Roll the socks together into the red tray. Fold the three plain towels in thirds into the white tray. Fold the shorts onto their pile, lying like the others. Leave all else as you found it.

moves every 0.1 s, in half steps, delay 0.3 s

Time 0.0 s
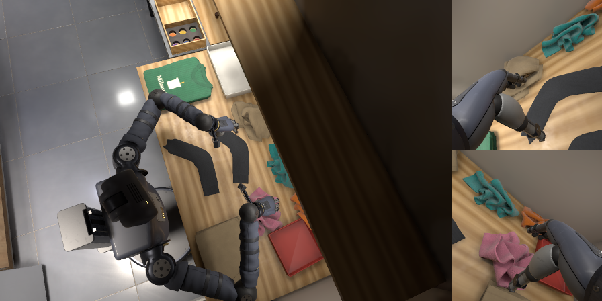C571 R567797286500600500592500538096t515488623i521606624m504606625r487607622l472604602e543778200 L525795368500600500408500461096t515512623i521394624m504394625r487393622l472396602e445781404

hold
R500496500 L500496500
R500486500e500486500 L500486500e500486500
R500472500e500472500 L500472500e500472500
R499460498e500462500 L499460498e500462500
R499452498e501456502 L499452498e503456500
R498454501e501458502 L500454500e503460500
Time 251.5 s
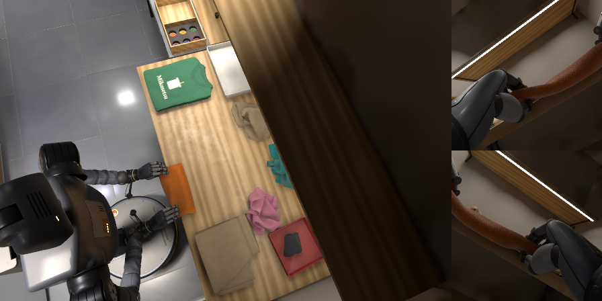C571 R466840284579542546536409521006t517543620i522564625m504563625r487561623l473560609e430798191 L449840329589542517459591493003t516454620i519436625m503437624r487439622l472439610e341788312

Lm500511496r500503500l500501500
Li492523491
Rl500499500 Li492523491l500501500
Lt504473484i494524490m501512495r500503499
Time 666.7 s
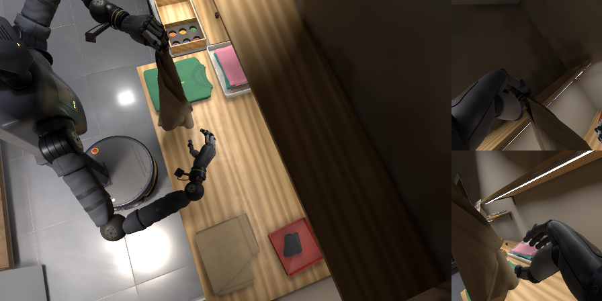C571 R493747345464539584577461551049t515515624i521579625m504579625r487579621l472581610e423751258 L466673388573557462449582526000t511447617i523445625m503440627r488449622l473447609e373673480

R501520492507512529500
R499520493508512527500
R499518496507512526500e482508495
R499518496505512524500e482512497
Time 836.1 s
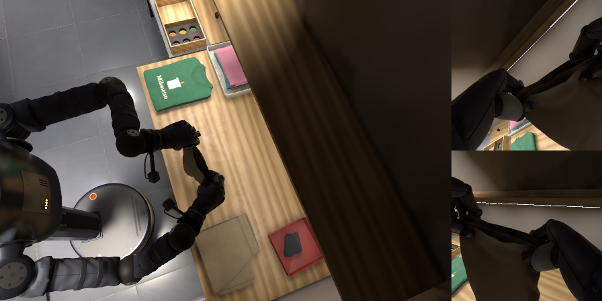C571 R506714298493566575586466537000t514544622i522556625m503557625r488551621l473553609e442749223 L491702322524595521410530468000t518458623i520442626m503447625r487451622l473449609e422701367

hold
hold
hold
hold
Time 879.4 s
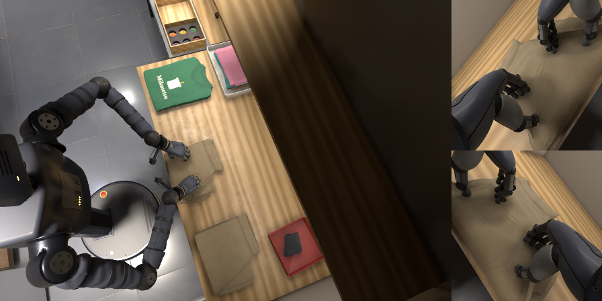C571 R480835313499600504568498573048t514516624i521580626m504578625r488579621l473581609e448778214 L466836349502600496401502511047t515484624i521421626m504421625r487421621l472419609e385761405

R486506493t500497500 L486502493
R486506493i501498500 L486504493t501502500
R483506493t501497500 L486504493
R483504493 L485502495
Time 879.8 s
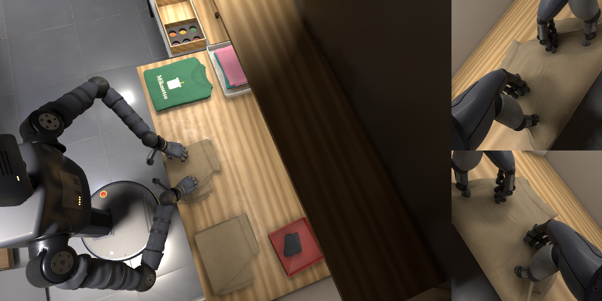C571 R477835312499600504568498573049t514515625i521580626m504578625r488579621l473581609e447779213 L464835348502600496401502511047t515483625i521422625m504421625r487421621l472419609e383761405

R486504493i500498499 L485502495t501503500
R486506493 L488502495
R486506493i500498500 L486502493t500503499
R486504493t501498499i500498500 L486504493
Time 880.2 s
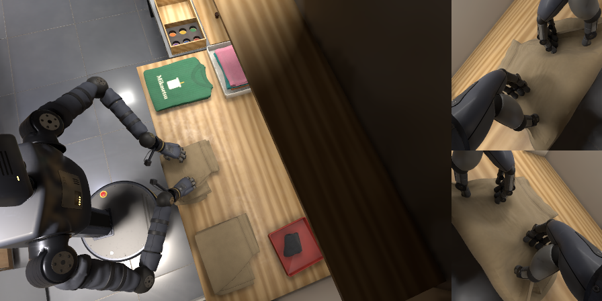C571 R475835311499600504568498573049t515515625i521580626m504578625r488579621l473581609e446779212 L461835347502600496401502511047t515484625i521422625m504421625r487421621l472419609e381761405

Lm499501500
L496502498i501500501
Lm500501500
Rt500499501 L499502498
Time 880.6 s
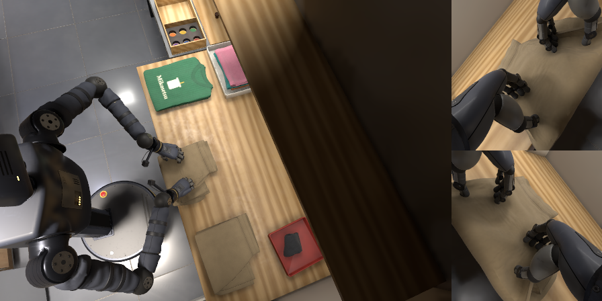C571 R472835310499600504568498573049t515514624i521578625m504578625r488579621l473581609e445780211 L459836346502600496401502511048t515485624i521422625m504421625r487421621l472419609e380762405

R496504498m501501500
R493504498 L495502497t500501501
R490504495t501499500i499499501 L490502495
R489504494t501499500 L488502495i499500500
R489504494 L488502495i499500499
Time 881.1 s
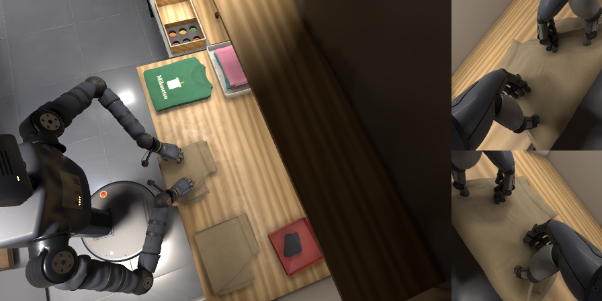C571 R472835310499600504568498573048t515514624i521578625m504578625r488579621l473581609e445780210 L459836346502600496401502511048t515485624i522422626m504422625r487421621l472419609e379762405

R488504495i500498500m499500500 L489502496
R490504495 L489502496
R493496495 L492494497
R496486495t500499500 L496482498t499501500
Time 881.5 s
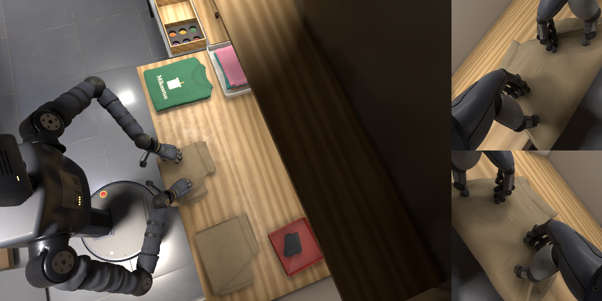C571 R470835309499600504568498573048t515515624i520579626m505579625r488579621l473581609e444780209 L456835345502600496401502511048t515485625i521422625m504422625r487421621l472419609e378762405

R499480498i501498499 L500476500
R500476500t500498500i501501499m500501500r500502500l500502500 L500474500500502500500t500501500i500498501m500498500r500498500l500498500
R499472496503504495500t500499500i500503500 L496472501500502494500
R496466490508510488500t500497500i500505500m500503500r500504500l500503500 L493468501502502487500t500503500i500497500m500496500r500496500l500497500
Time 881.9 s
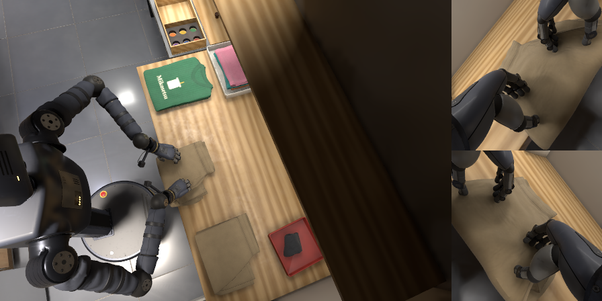C571 R469834309499600504568498573049t515514624i520578626m504579625r488579621l473581609e443780208 L455834345502600496401502511049t515486625i521422625m504422625r487421621l472419609e377761406

R495464488508512485500e486504481 L489466499502502485500e478486511
R494468490507512486500e488504486 L489466499502502485500
R496480495503508492500 L494480500501502489500
L500494500
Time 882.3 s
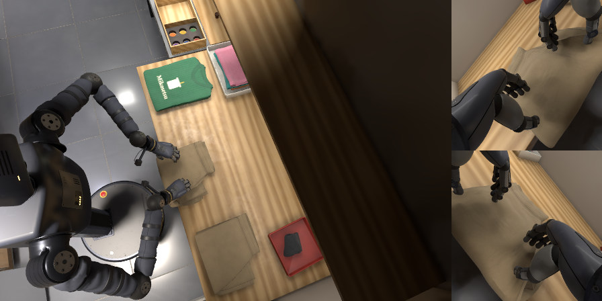C571 R469827307505600507571492570053t515512624i521581625m504581625r488582621l473584609e442780206 L454827345507600497401508513053t515488625i521419626m504419625r487418621l472416609e375759408

hold
hold
hold
hold
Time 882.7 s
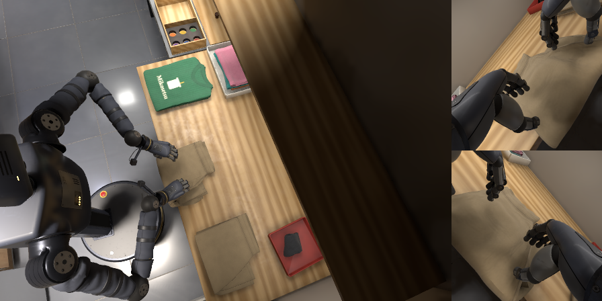C571 R469823307510599509574486566055t515511624i521582625m504582625r488583621l473585609e441781205 L453823345514599498402514514055t515489625i521418625m504418625r487417621l472416609e372757409

hold
L497502500
hold
hold
hold
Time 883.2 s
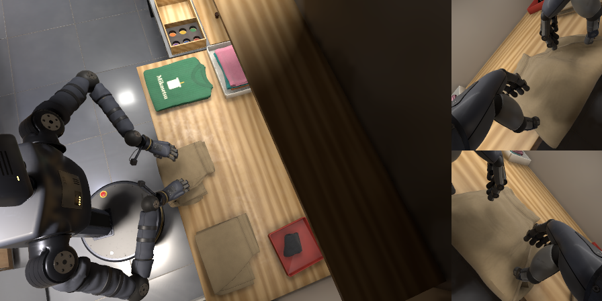C571 R469823307510599509574486566055t515511624i521582625m504582625r488583621l473585609e441781205 L453823345514599498402514514055t515489625i521418625m504418625r487417621l472416609e372757409

B496500500
B483500500
B468500499
B459500498
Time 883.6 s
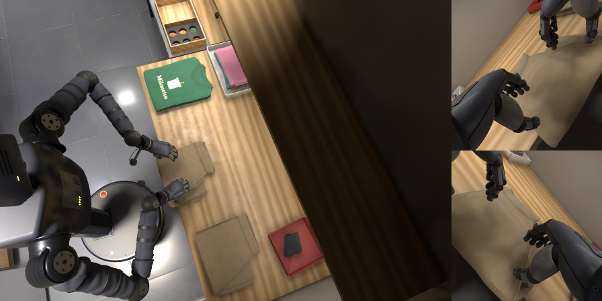C571 R469823307510599509574486566055t515511624i521582625m504582625r488583621l473585609e441781205 L453823345514599498402514514055t515489625i521418625m504418625r487417621l472416609e372757409

R489494496 B459500497
L499498498 B468500497
B484500498
hold
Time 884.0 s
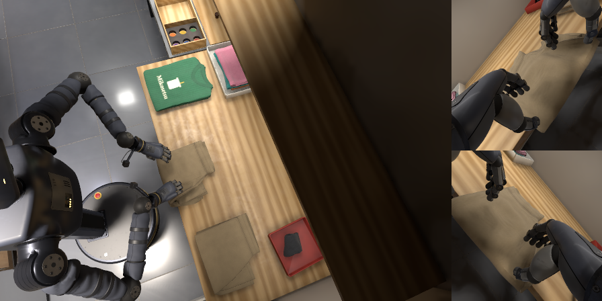C571 R461824305509599509574487567055t515511624i521582625m504582625r488583621l473585609e430781202 L445824343513599498402513514055t515489625i521418625m504418625r487417621l472416609e361757406

hold
hold
hold
hold
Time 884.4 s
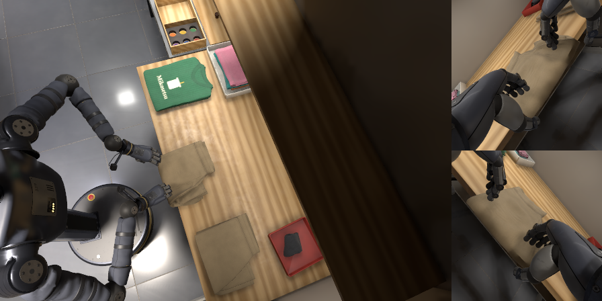C571 R448823300511599509574486566055t515511624i521582625m504582625r488583621l473585609e421781199 L433823339514599498402514514055t515489625i521418625m504418625r487417621l472416609e353757404

hold
hold
hold
hold
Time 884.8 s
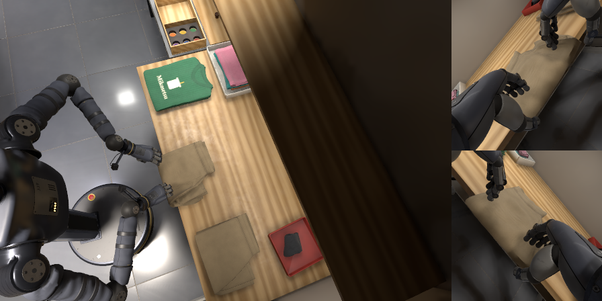C571 R449823301510599509574486566055t515511624i521582625m504582625r488583621l473585609e422781199 L434823339514599498402514514055t515489625i521418625m504418625r487417621l472416609e353757404

R499498498502502496500 L497498500497498497500
R499498496505504493500 L498496501495498491500
R499498493506506489500 L500496503490496485500
R501498492509508486500 L498496501486492481500
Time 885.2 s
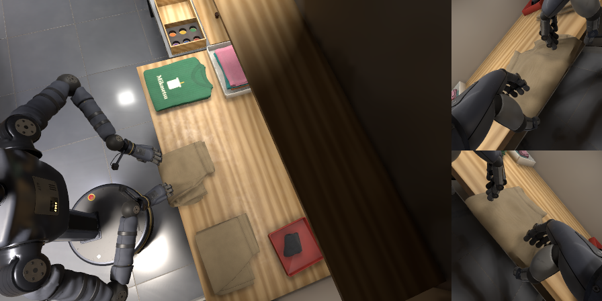C571 R449823301510599509574487566055t515511624i521582625m504582625r488583621l473585609e422781199 L434823339514599498402514514055t515489625i521418625m504418625r487417621l472416609e353757404

R498496491511510482500 L497496503484490479500
R498498491514510480500 L497494503483492478500
R499498490514512480500 L497496503483492475500
R501500492513512478500 L497498503483490475500
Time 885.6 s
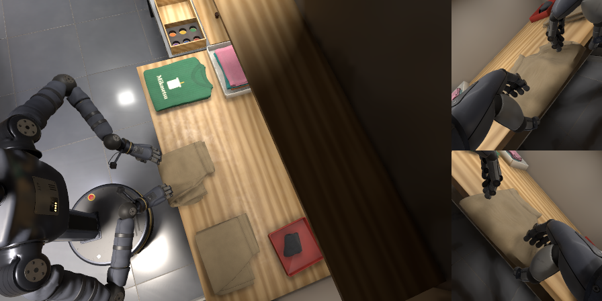C571 R450823300518598513575478562055t515511624i521582625m504582625r488583621l473585609e418783197 L434823340524597492403524509055t515489625i521418625m504418625r487417621l472416609e348758404

R499500493511512479500 L498498501480490475500
R499500493513512481500 L498498501480490475500e454530474
R499500493514512480500 L497502503483490475500
R499502493513510478500e467512499 L496500501483490475500
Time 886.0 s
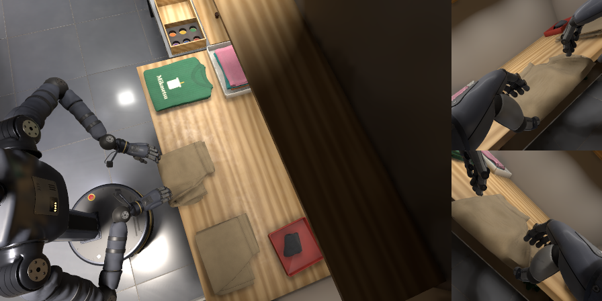C571 R450822298534592521575461553055t515511624i521582625m504582625r488583621l473585609e409787194 L435821340541589483409542499055t515489625i521418625m504418625r487417621l472416609e337762401

R499502496513510478500 L496502501483490475500
R499502496511512479500 L498502501483490475500
R497502497511512479500 L498504501488494474500
R497502497509512476500 L497504500493496474500
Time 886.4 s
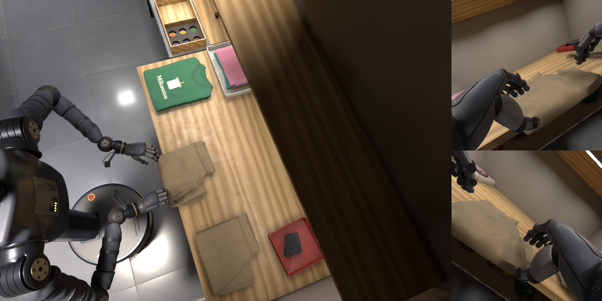C571 R451822297549583526572445542055t515511624i521582625m504582625r488583621l473585609e401790193 L434821340559577475419557486055t515489625i521418625m504418625r487417621l472416609e327769395

R496504498506514473500 L496504498502498475500
R494504500505514472500 L496504498506498473500
R492504499505514472500 L495504497509500474500
R492504499505514472500 L495506497509500474500
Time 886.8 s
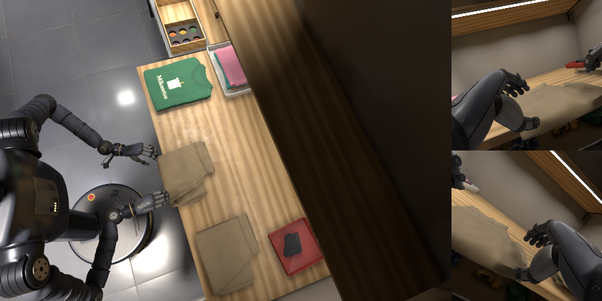C571 R451822296563572527566431531055t515511624i521582625m504582625r488583621l473585609e395793195 L434821340573562472432570477055t515489625i521418625m504418625r487417621l472416609e323775388

R490506498505514472500 L495506497509500474500
R490508498505514472500 L492508497509500474500
R490508498505514472500 L492508497509500474500
R490506498505514472500 L492508497509500474500
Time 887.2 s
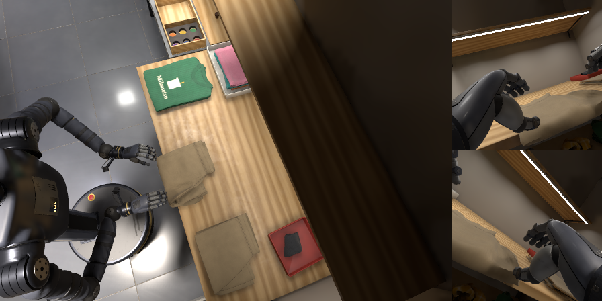C571 R450822296580556523552417521055t515511624i521582625m504582625r488583621l473585609e390796201 L434821340584548476447583481055t515489625i521418625m504418625r487417621l472416609e325778385

R490506498505514475500 L492510497509500476500
R490506498504512478500 L493510495508500479500
R493506498503510482500 L495506497505500485500
R494504500501506489500 L496504498504500489500
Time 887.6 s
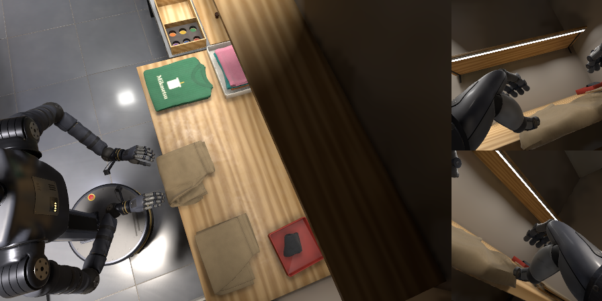C571 R448823295592537516535407513055t515511624i521582625m504582625r488583621l473585609e388798209 L432822339592532479465593487055t515489625i521418625m504418625r487417621l472416609e328782382

R497502500500502494500
hold
hold
hold
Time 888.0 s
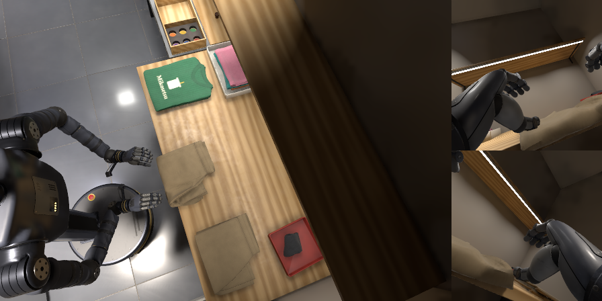C571 R447824294597524510523403509055t515511624i521582625m504582625r488583621l473585609e387799216 L431823338596521480477597492055t515489625i521418625m504418625r487417621l472416609e331785378

L500500500
hold
L501500502
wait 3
R500504500 L500504500
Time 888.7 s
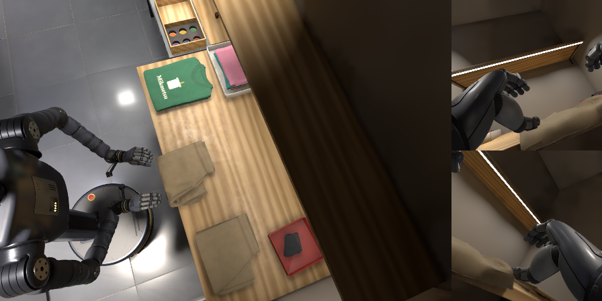C571 R447824294597523510522403508055t515511624i521582625m504582625r488583621l473585609e387799217 L431824339596521480477597492055t515489625i521418625m504418625r487417621l472416609e331785378

R500518500e507516502 L500518500e500518497
R500534500e507534502 L500534497e500536497
R502546499e503544503 L502546499e503546497
R500550500e500542506 L500550500e505546496
R500544500e498542504 L500546500e503544497
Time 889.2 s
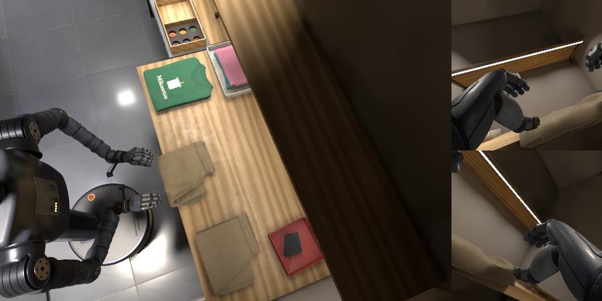C571 R446826294597523510522403508055t515511624i521582625m504582625r488583621l473585609e387800217 L431826339596521480477597492055t515489625i521418625m504418625r487417621l472416609e331786378

R500534500e499542498 L499536498e498540501
R500520500e500534494 L500520500e495528507
Re502516496 Le497512505
hold
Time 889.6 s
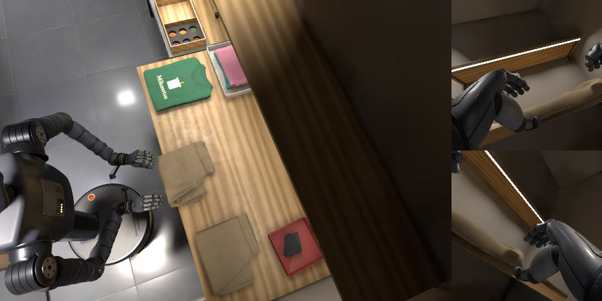C571 R447836294597523510522403508055t515511624i521582625m504582625r488583621l473585609e387809218 L431837339596521480477597492055t515489625i521418625m504418625r487417621l472416609e332796377

hold
hold
R501502502 L503500500i500499500m500499500l501499500
R512504505502502499500t500498500i500502500m500502500r500501500l500502500 L512502505502500496500t500502500i500498500m500498500r500499500l501498500
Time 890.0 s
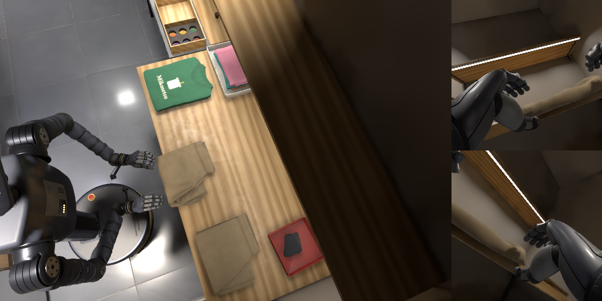C571 R447838294597523510522403508055t515511624i521582625m504582625r488583621l473585609e387813217 L431838339596521480477597492055t515489625i521418625m504418625r487417621l472416609e331799378

R524506509503502495500t500497500i500504500m500504500r500503500l500504500 L524504509502500493500t500503500i500496500m500496500r500497500l500496500
R530506511502500493500t500497500 L528508510502500493500l500498500
R530506511500500494500 L530508511502500493500l500499500
R530504511502500496500 L528504510
R528502510 L528500510e531498508
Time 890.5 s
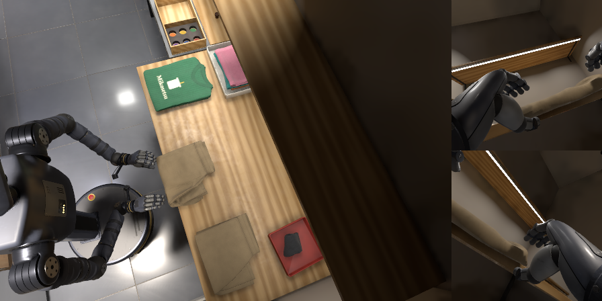C571 R449839295597521509521402507059t515510624i521584625m504584625r488584621l473587609e389813219 L433838340596519480480598493059t515490625i521416625m504416625r487416621l473413609e334800377

R526498512 L526498512e534492515
R526500512 L527498513
R528500510 L528500510
R524498509t500503500i500497500m500497500r500498500l500497500 L525500507t501498500i500503500m500503500r500502500l500503500
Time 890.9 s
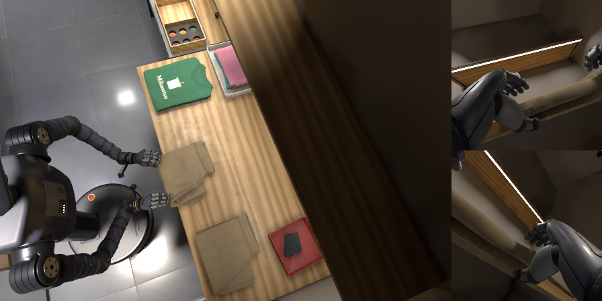C571 R456839298598518509517402506062t515508624i521586625m504586625r488586621l473589609e392813225 L440839342597516480483598493062t514492625i521414625m504414625r487414621l472412609e340802377

R514500504t500508500i500495500m500498500 L515498505t501490499i500506500
R504500502498500501500t500504500m500497500r500497500 Lt500498500i500503500m500503500r500503500
Rt500507500i500496500m500498500r500493500l499494500 L497500500498500501500t500496500i500503500m500502500r500504500l500503500
Rt501518497i500490499m500494499r500493500l500493500 Lt501484498i500509499m500506499r500506500l500506500
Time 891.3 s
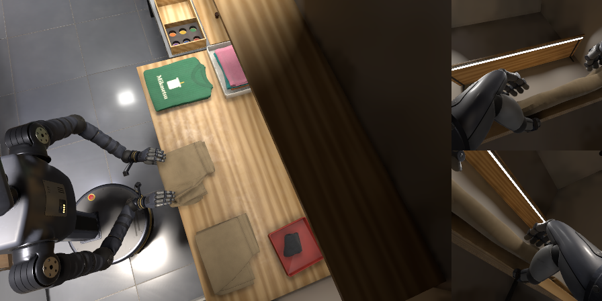C571 R461839300598518509518402506062t515508624i521586625m504586625r488586621l473588609e395812228 L445839344597516480483598494062t515492625i521414625m504414625r487414621l472412609e345801377

R499500498501500502500t500502500i500496500m500495500r500496500l500496500 Lt502471494i500516498m500510499l500505500
Rt500503500i500498500m500498500r500495500l500496500 L500498500t503466491i500518497m500511498r500507500l500506500
Rt500504500i500497500m500498500r500494500l500495500 L500492500500500500500t503463488i500515497m501509498l500505500
R499498498498500501500t501507499m500498500r500495500 Lt503465489i500510498m501509499r500509500l500508500
